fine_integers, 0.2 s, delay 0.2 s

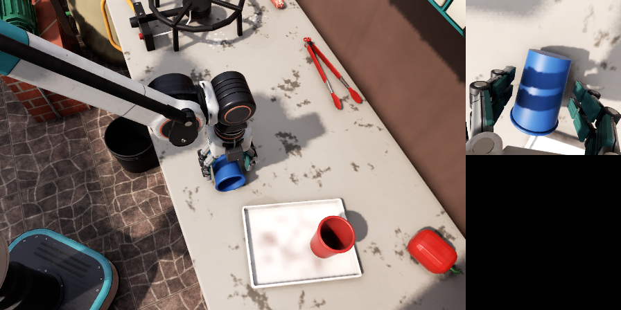R 482 -548 41, -1 0 -100, 64 -77 0, 88. Camera 132 -673 770, 46 15 -88, 40 -92 5
48202,-54797,4126,29514,10738,-168,8794

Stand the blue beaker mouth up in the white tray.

47212,-55602,3744,30248,10942,4400,8795
